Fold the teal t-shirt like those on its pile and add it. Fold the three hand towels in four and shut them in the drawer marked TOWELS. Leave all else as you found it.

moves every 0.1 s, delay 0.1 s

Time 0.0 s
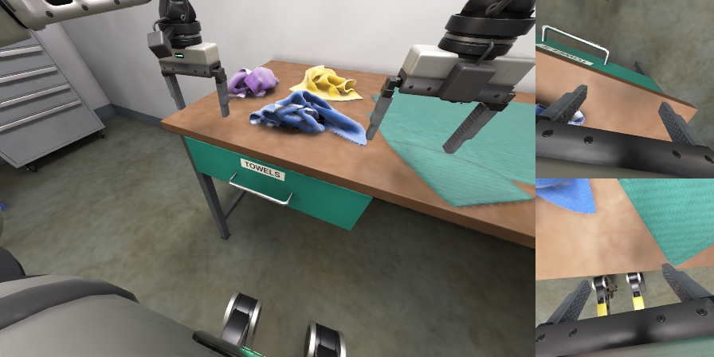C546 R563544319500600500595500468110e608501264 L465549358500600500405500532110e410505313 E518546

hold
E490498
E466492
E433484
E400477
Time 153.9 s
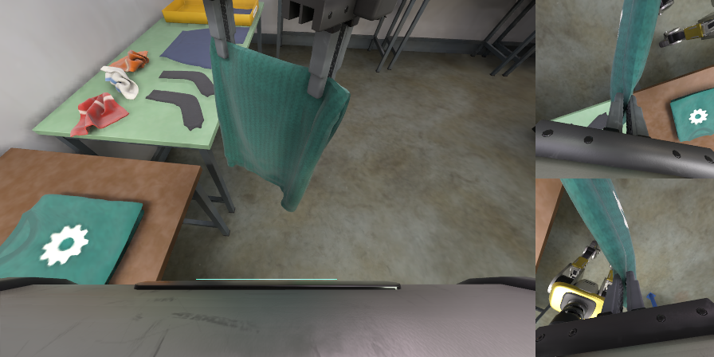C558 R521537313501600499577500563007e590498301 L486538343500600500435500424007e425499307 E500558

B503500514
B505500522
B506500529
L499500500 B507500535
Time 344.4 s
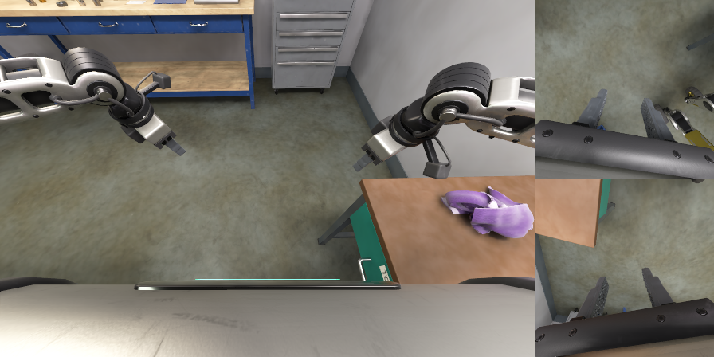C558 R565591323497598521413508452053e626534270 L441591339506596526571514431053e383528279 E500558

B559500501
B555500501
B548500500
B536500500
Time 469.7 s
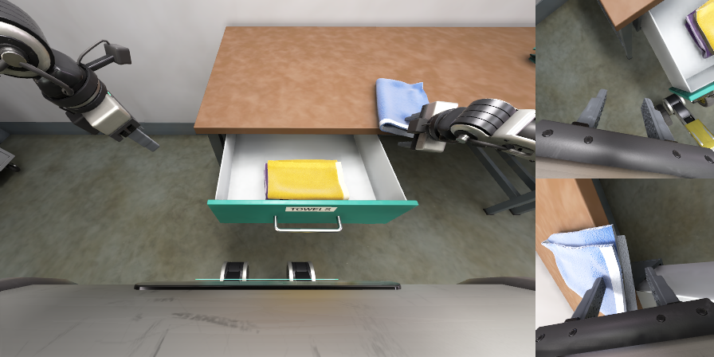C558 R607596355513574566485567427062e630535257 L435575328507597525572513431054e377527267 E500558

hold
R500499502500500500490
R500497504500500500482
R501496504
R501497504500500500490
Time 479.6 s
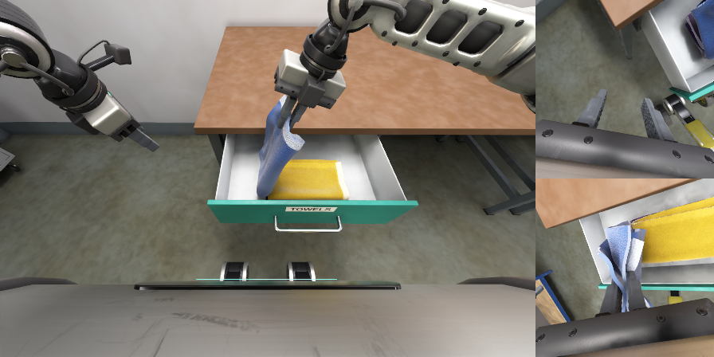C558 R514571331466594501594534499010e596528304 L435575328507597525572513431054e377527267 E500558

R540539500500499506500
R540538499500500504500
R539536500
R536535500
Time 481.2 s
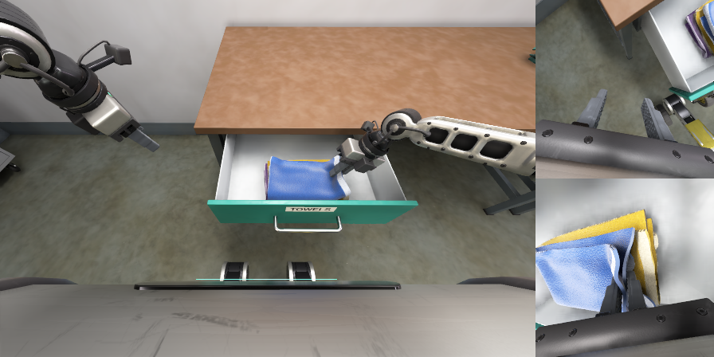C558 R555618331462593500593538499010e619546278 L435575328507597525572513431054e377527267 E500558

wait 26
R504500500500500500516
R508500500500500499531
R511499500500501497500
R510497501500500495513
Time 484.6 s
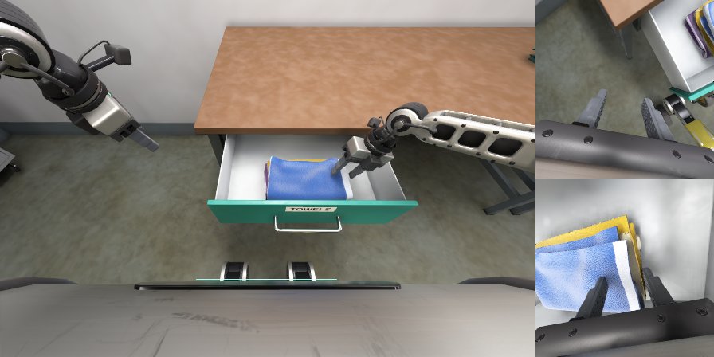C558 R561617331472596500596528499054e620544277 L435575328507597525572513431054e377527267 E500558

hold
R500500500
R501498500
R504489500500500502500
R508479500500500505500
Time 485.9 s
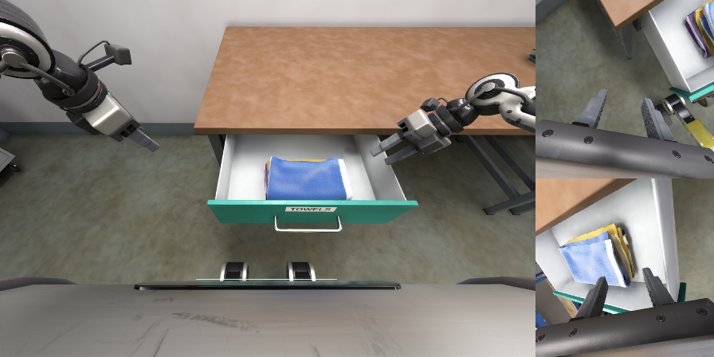C558 R582598332447585500585553493054e628537264 L435575328507597525572513431054e377527267 E500558

R512499501
R504500500500500501500
hold
hold
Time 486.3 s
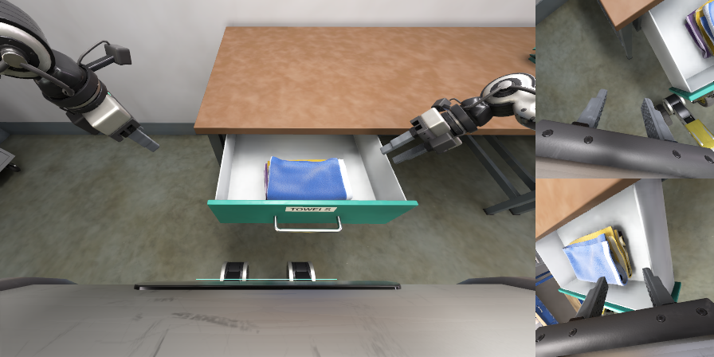C558 R586597332444583501582556492054e628536262 L435575328507597525572513431054e377527267 E500558

hold
hold
R490498500500500497500
R479496500500500493500
R467496499500500490500e497496510
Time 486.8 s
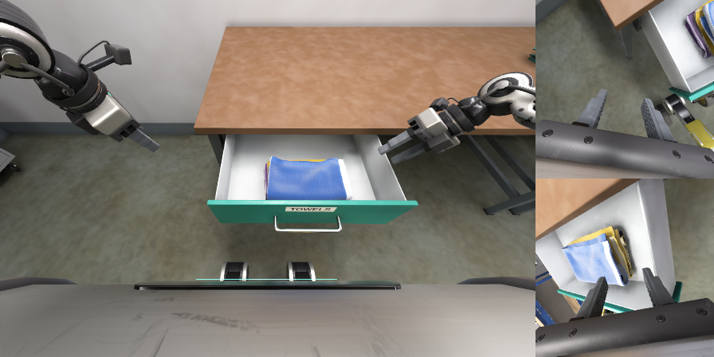C558 R584597332446584501584553492054e628536262 L435575328507597525572513431054e377527267 E500558

R461496498500500488500e495496515
R457496498500499488500
R457497498500499488500
R457498498500500487500
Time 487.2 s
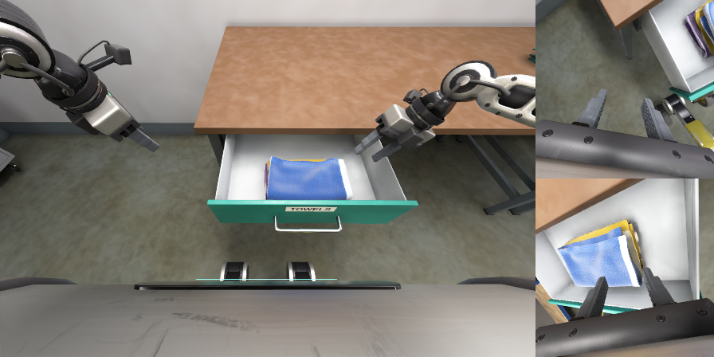C558 R567595332462592500592538493054e626535269 L435575328507597525572513431054e377527267 E500558

R458499498500500487500
R457501498500499487500
R457502498500499486500
R457503498500499486500
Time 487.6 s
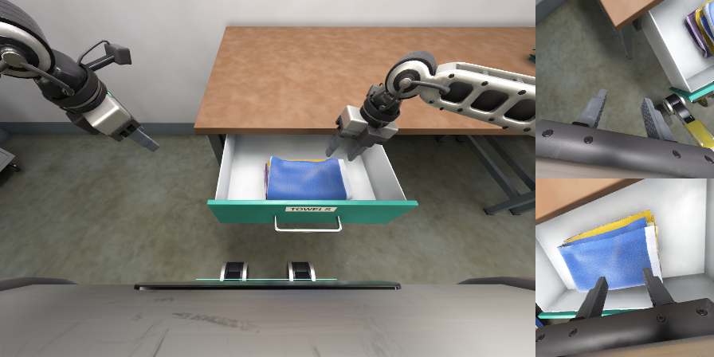C558 R549595331481598500598519494054e617537284 L435575328507597525572513431054e377527267 E500558

R457505498500498486500e456497541
R458507498500498486500e451498538
R458508498500499486497
R458509498500499486500
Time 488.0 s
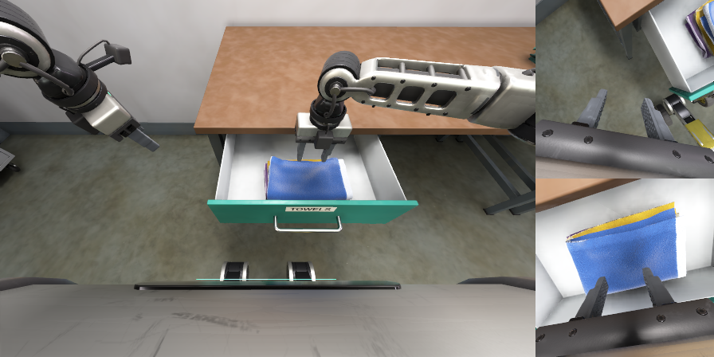C558 R531597331502600500600498496054e599537301 L435575328507597525572513431054e377527267 E500558

R459509499500498485500
R460511499500498484500
R462513498500499484500
R467516498500500485500
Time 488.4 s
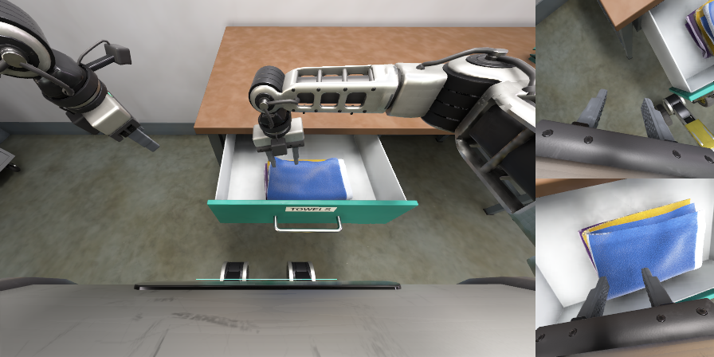C558 R513602330525597499597475498051e573538312 L435575328507597525572513431054e377527267 E500558

R472517498500500487500
R478515499500499490500
R484511500500499492500
R492506500
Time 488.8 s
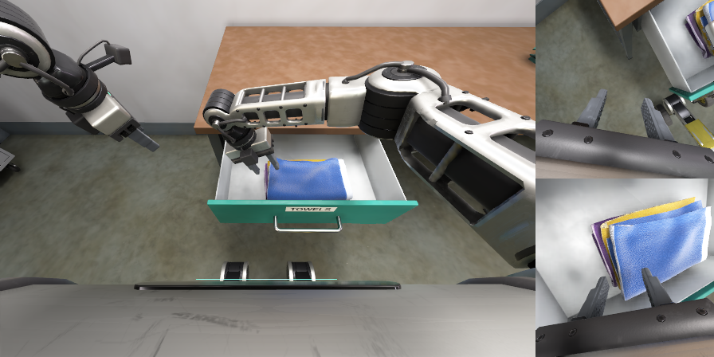C558 R502608330542591499591458499051e549541312 L435575328507597525572513431054e377527267 E500558

hold
hold
R504508500501500502500
R507516500501500503503
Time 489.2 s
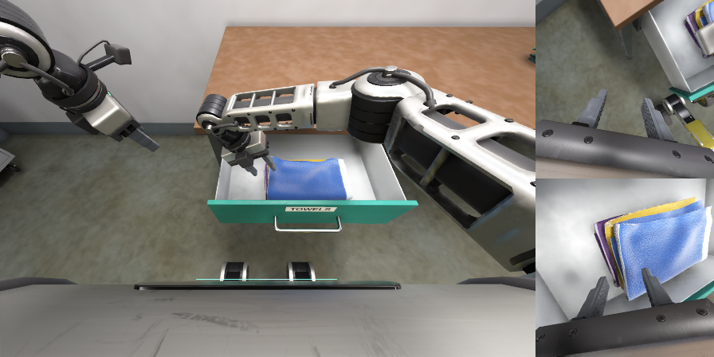C558 R501609330544590499590456499051e544542312 L435575328507597525572513431054e377527267 E500558

R509520499500500503500
R509519499500500503500
R509519499500500504500
R508518499500500504500
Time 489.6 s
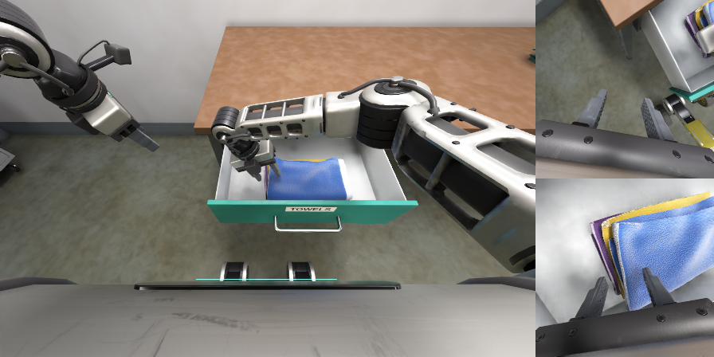C558 R505618330540592500592460499054e549545311 L435575328507597525572513431054e377527267 E500558

R505511499
hold
R500500500
hold
R501500500500500499488
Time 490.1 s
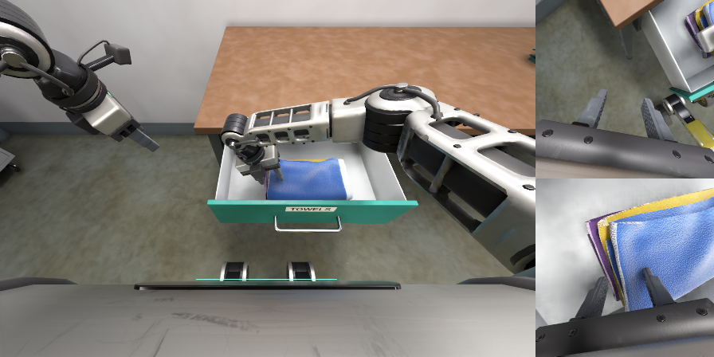C558 R507621329537593500593463499054e552547311 L435575328507597525572513431054e377527267 E500558

R503500500500500495500
R505501500500500490481
R506501500500500488500
R506500500500500488500
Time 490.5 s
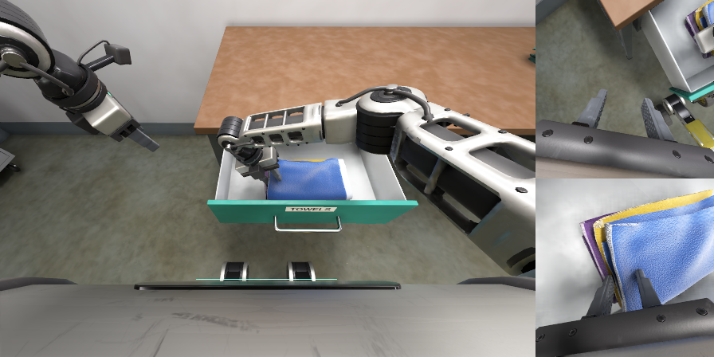C558 R508622329546589500589454499034e549548311 L435575328507597525572513431054e377527267 E500558

R504500500500500492500
hold
R501500500
hold
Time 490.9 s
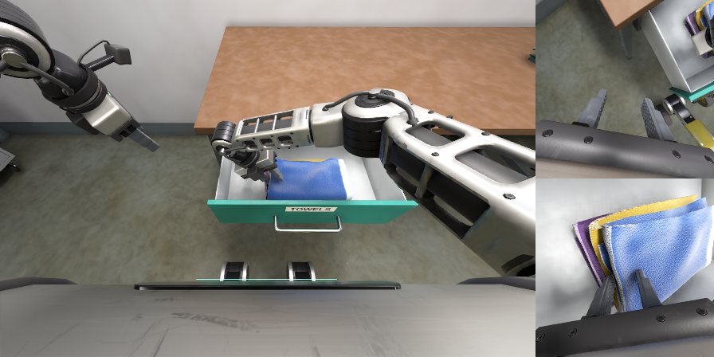C558 R510622329554584500584446499034e544548310 L435575328507597525572513431054e377527267 E500558

hold
hold
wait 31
R502501500500500495492
R504501500499500490490
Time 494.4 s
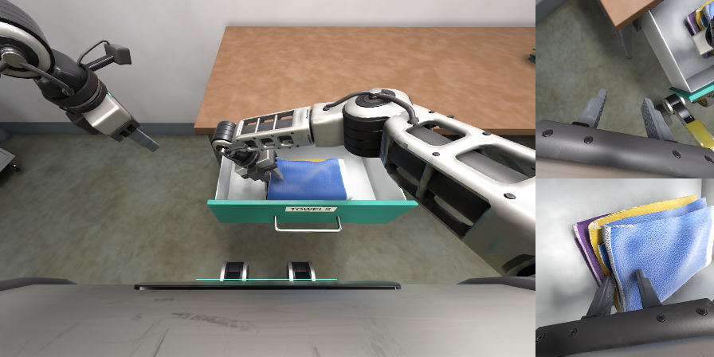C558 R510622329555584500584445499034e544548310 L435575328507597525572513431054e377527267 E500558

R504502500499500491490
R504502500500500495493
hold
hold
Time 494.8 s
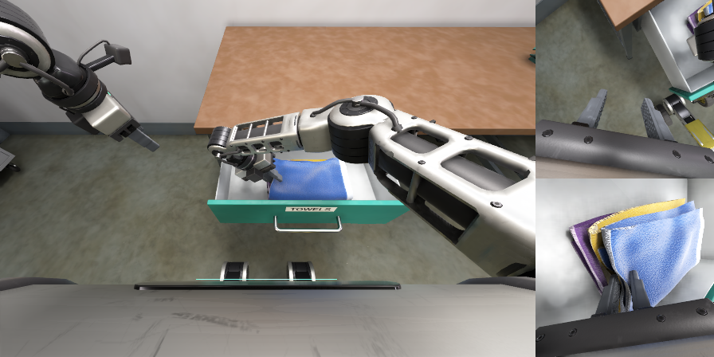C558 R511622329563578499578437499017e539550308 L435575328507597525572513431054e377527267 E500558

R501500500500500500491
hold
hold
R500500500500500500495
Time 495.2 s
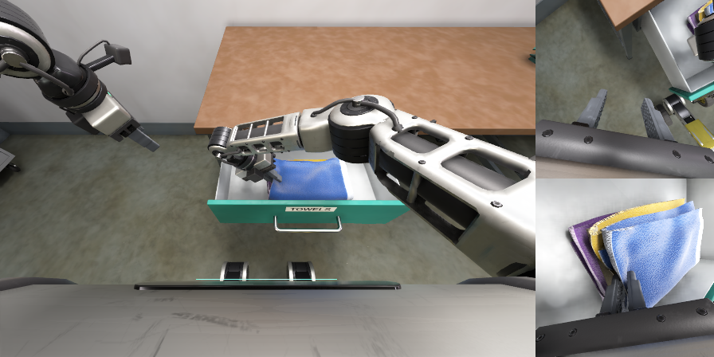C558 R511622329563578499578437499010e539550308 L435575328507597525572513431054e377527267 E500558

R500500500500500500495
hold
R500500500
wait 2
R500494500500500501500
R501487500500500502500
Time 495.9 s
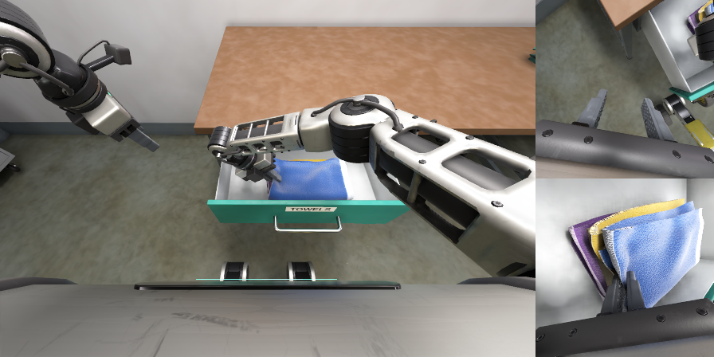C558 R511622329563578499578437499008e539550308 L435575328507597525572513431054e377527267 E500558

R502481501500500504500
R504478500500500506500e519476510
R508477501500500507500e522468511
R511478501500500508500e526469509
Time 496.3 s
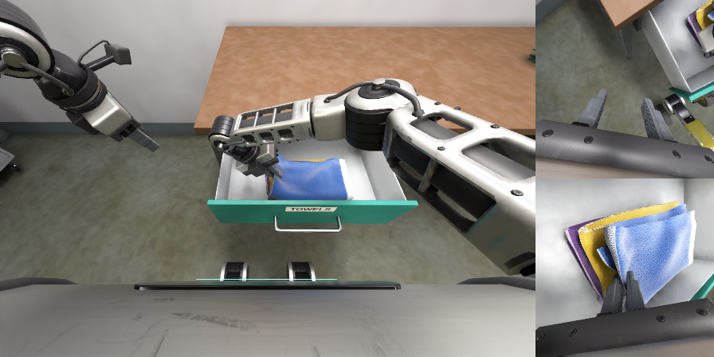C558 R512615329558581500581442499008e545543311 L435575328507597525572513431054e377527267 E500558

R512478500500500509500
R512479500500500510500
R512482500500500509500
R511484501499500508500
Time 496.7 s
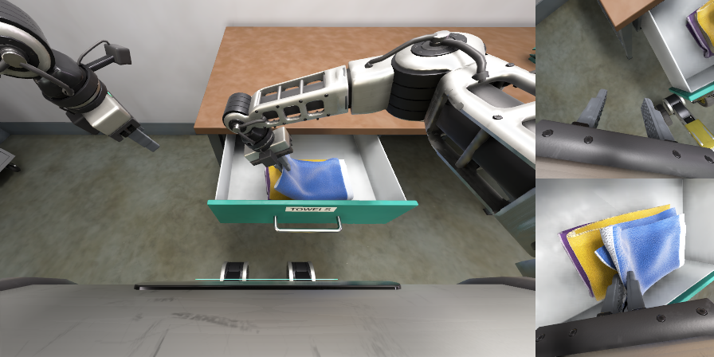C558 R517606329547588500588453499008e558533314 L435575328507597525572513431054e377527267 E500558

R509488501499500507500
R506492500500500505500
R503496500
R501498500500500501500
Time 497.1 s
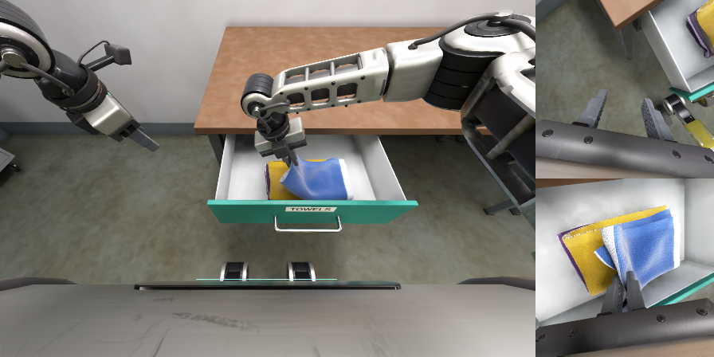C558 R521600329538592500592462499008e567529314 L435575328507597525572513431054e377527267 E500558

hold
R500500500500500501500
hold
hold
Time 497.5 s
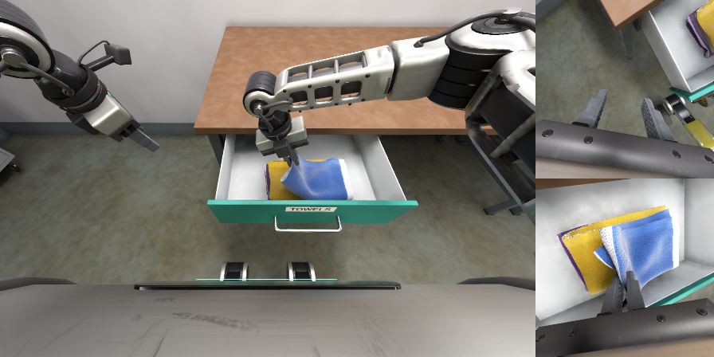C558 R522600329538593500593462499008e568529314 L435575328507597525572513431054e377527267 E500558

R505494501500500503500
R511488501500500506500
R517481501500501510500
R521477500500501511500
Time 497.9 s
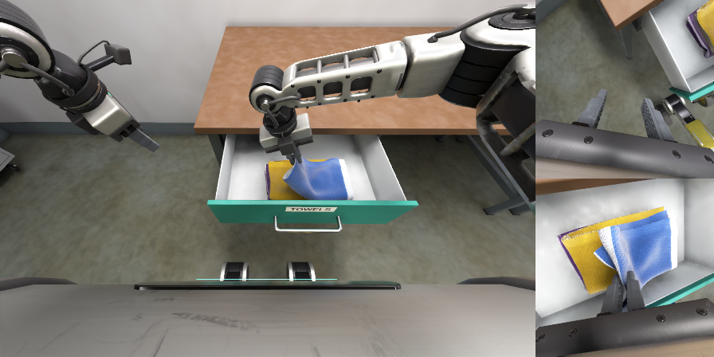C558 R524597330534594500594466499008e573527313 L435575328507597525572513431054e377527267 E500558

R524474501500500511500
R525474501499500510500
R524474502499500509500
R524474502500500509500
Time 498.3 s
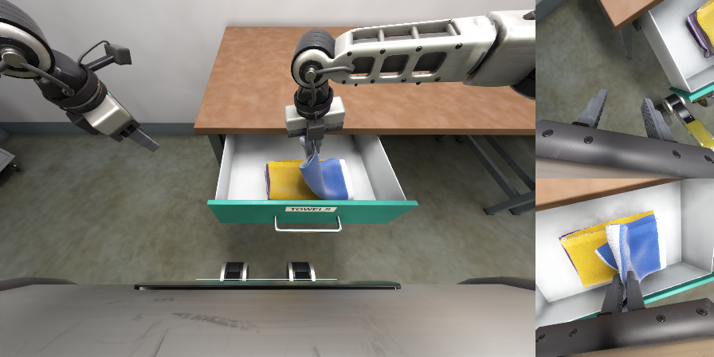C558 R534587330519598500598481499008e591522307 L435575328507597525572513431054e377527267 E500558

R523473501500500509500
R522472501500500508500
R519469502500500508500
R516468501500500508500
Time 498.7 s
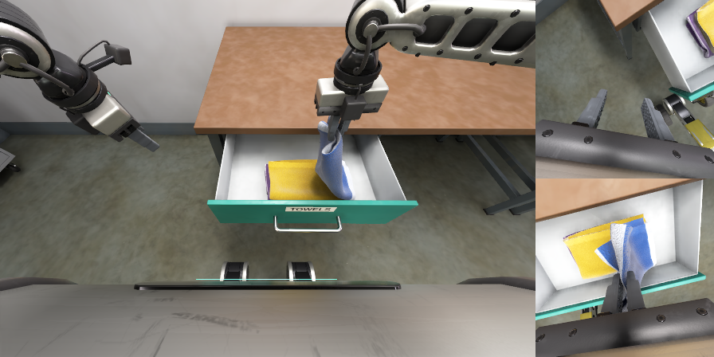C558 R543575330507600500600493499008e604519298 L435575328507597525572513431054e377527267 E500558

R509469501500500506500
R503473500499500505500
R499478501e501490497
R498483501500500502500
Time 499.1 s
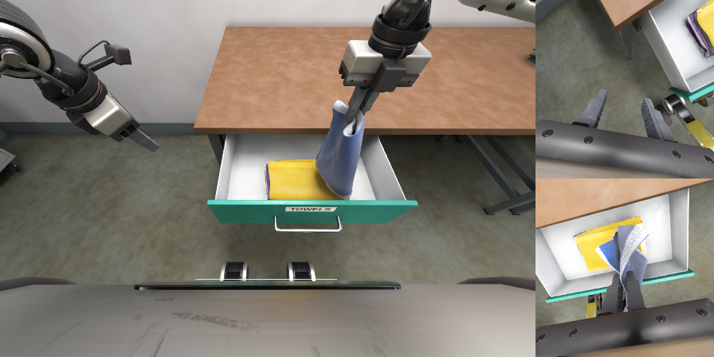C558 R548562331498600500600502499008e610516292 L435575328507597525572513431054e377527267 E500558

R498490500
R499497500500500501500
hold
hold
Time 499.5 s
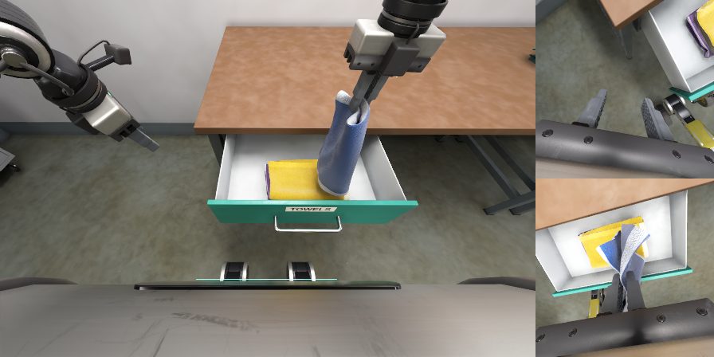C558 R547558331496600500600504499008e609513292 L435575328507597525572513431054e377527267 E500558

hold
hold
hold
hold
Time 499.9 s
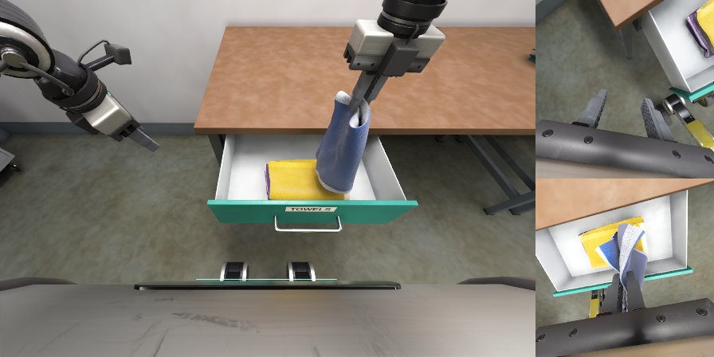C558 R547558331496600500600504499008e609513292 L435575328507597525572513431054e377527267 E500558

hold
R500500500
hold
hold
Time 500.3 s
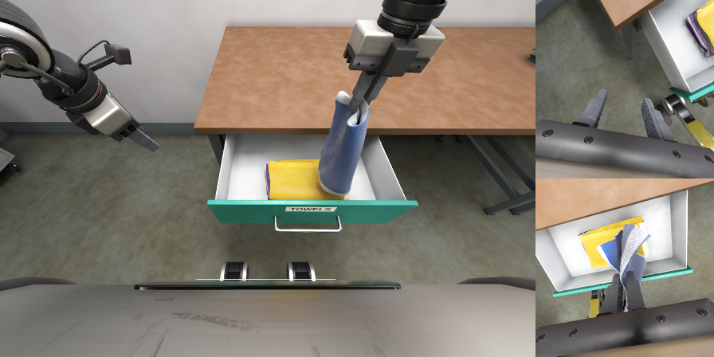C558 R547558331496600500600504499008e609513292 L435575328507597525572513431054e377527267 E500558

R500500500
hold
hold
hold
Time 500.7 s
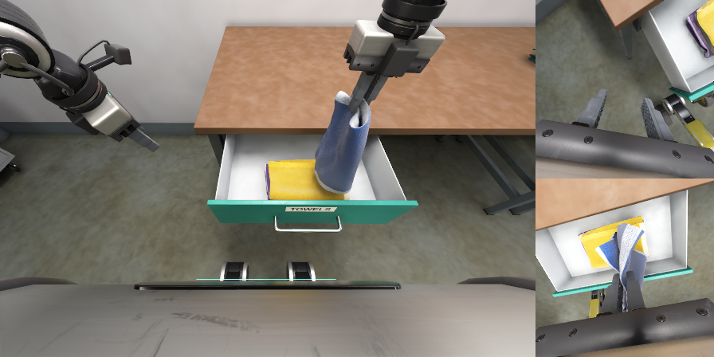C558 R547558331496600500600504499008e609513292 L435575328507597525572513431054e377527267 E500558

hold
hold
hold
hold
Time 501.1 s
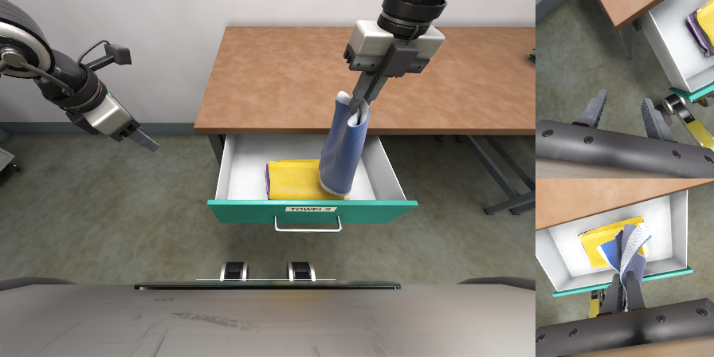C558 R547558331496600500600504499008e609513292 L435575328507597525572513431054e377527267 E500558

hold
hold
hold
hold
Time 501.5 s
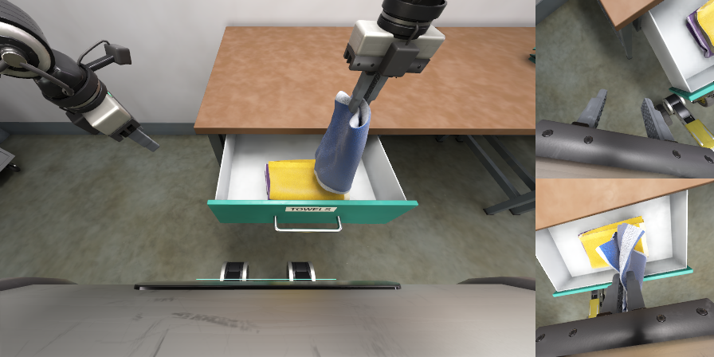C558 R547558331496600500600504499008e609513292 L435575328507597525572513431054e377527267 E500558

hold
hold
hold
hold
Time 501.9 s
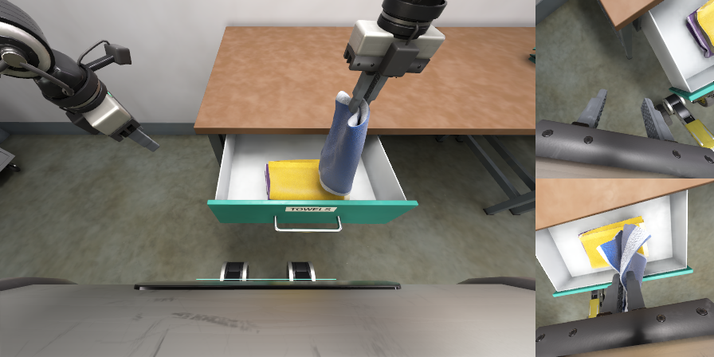C558 R547558331496600500600504499008e609513292 L435575328507597525572513431054e377527267 E500558

hold
hold
hold
hold
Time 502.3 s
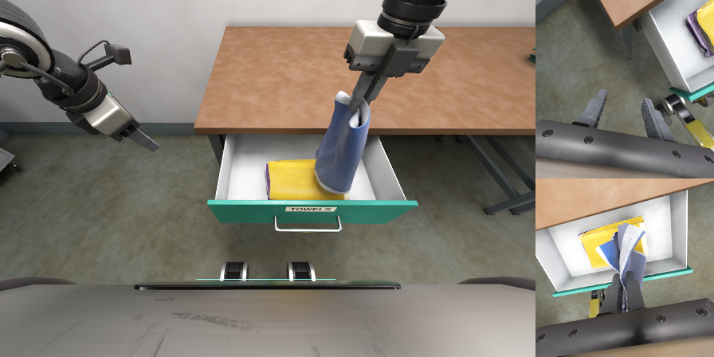C558 R547558331496600500600504499008e609513292 L435575328507597525572513431054e377527267 E500558

hold
hold
hold
hold
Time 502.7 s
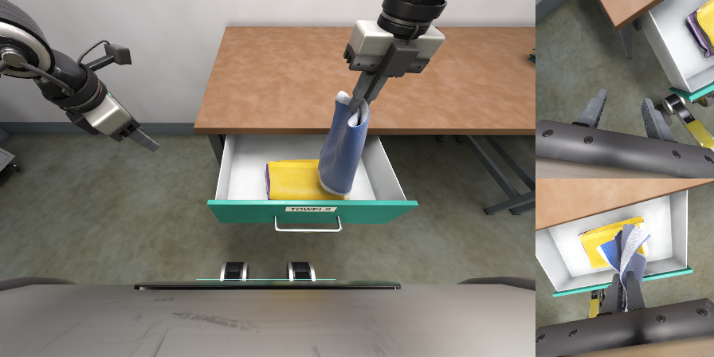C558 R547558331496600500600504499008e609513292 L435575328507597525572513431054e377527267 E500558

hold
hold
hold
hold
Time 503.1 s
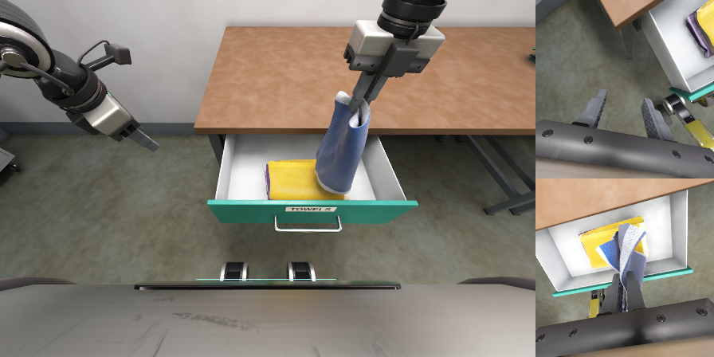C558 R547558331496600500600504499008e609513292 L435575328507597525572513431054e377527267 E500558

hold
hold
hold
hold
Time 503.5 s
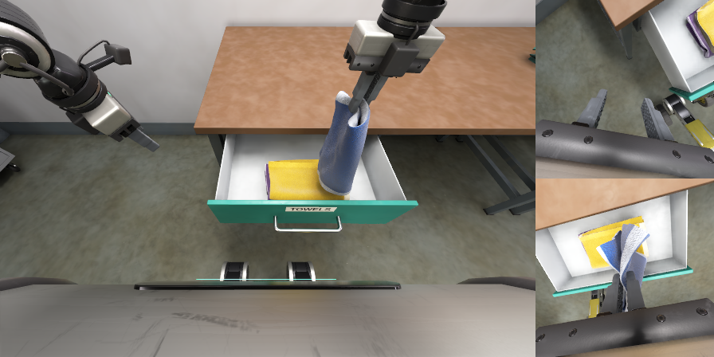C558 R547558331496600500600504499008e609513292 L435575328507597525572513431054e377527267 E500558

hold
hold
hold
hold
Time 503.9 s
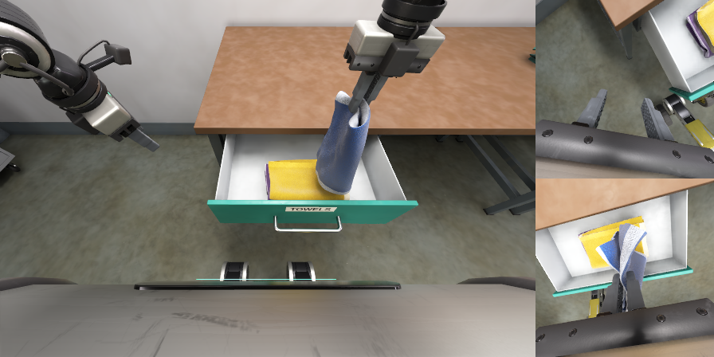C558 R547558331496600500600504499008e609513292 L435575328507597525572513431054e377527267 E500558

hold
hold
L503500501502500496500
L506501502503500492500
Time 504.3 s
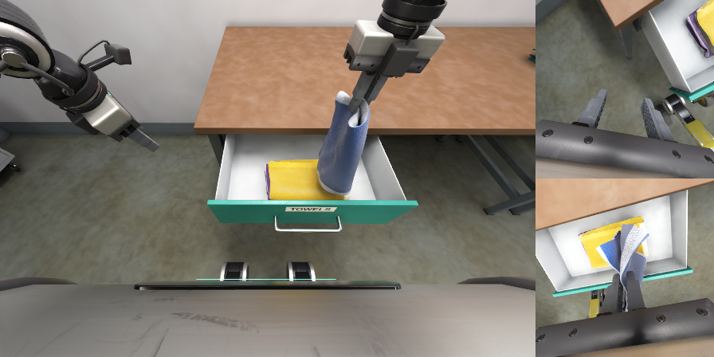C558 R547558331496600500600504499008e609513292 L435575328507597525572513431054e377527267 E500558

L509502502505500487500
L511502503506500484500
L512502503507500483500
L512501504507500483500
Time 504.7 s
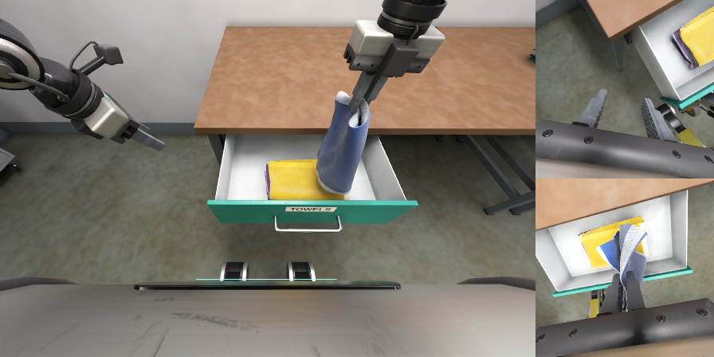C558 R547558331496600500600504499008e609513292 L439575329523592531573504432054e375528261 E500558

L512501503507500482500
L512500503507500482500
L512500503507500483500
L512500504507500483500
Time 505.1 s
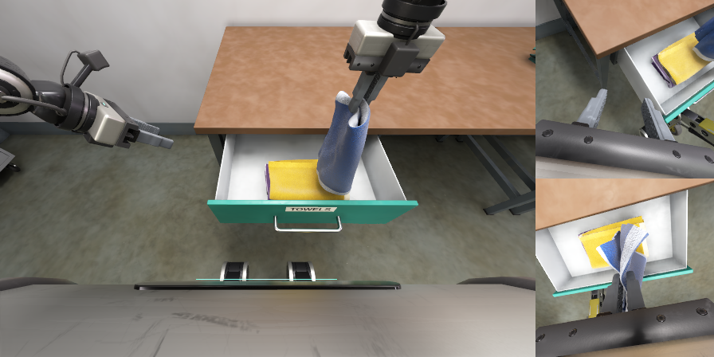C558 R547558331496600500600504499008e609513292 L444576331546580540573492432054e373528253 E500558

L510500504506500484500
L508499503505500486500
L506499502505500490500
L505500501504500493500
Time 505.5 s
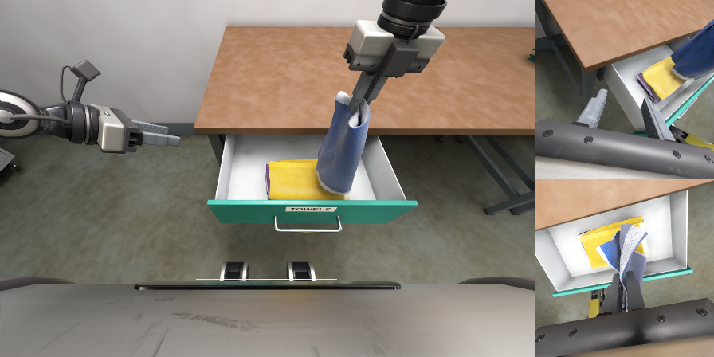C558 R547558331496600500600504499008e609513292 L448576332562563546570482431054e373528249 E500558

L503500500502500496500
L501500500
hold
hold
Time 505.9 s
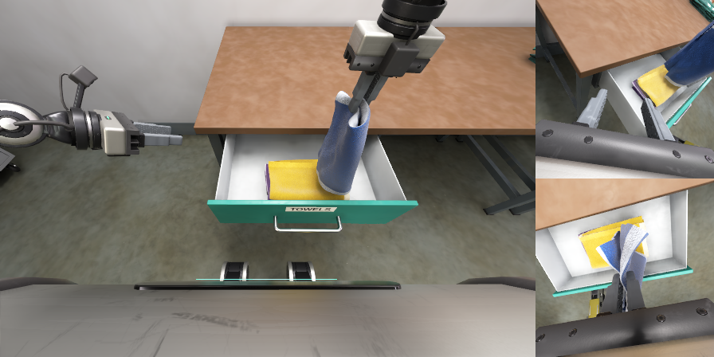C558 R547558331496600500600504499008e609513292 L449576332566557548569480430054e373529248 E500558

hold
R494499500500502502500
R487498500500505503500
R480497500499507504500
R476496501499509504500
R474496501499509505500
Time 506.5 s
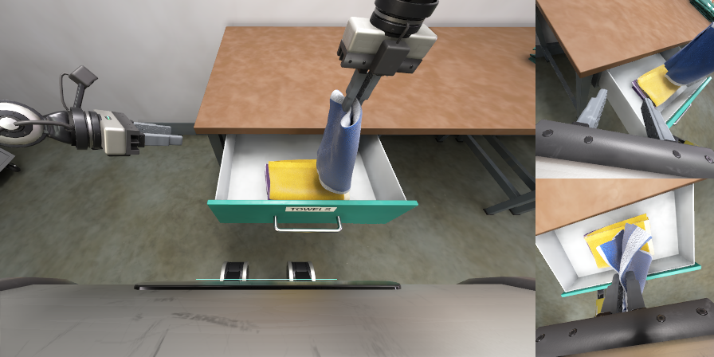C558 R543557331493600500600507493008e607513294 L449576332566557548569480430054e373529248 E500558

R474496501499509505500
R474498500499510505500
R473499500499510504500
R473499500499509504500
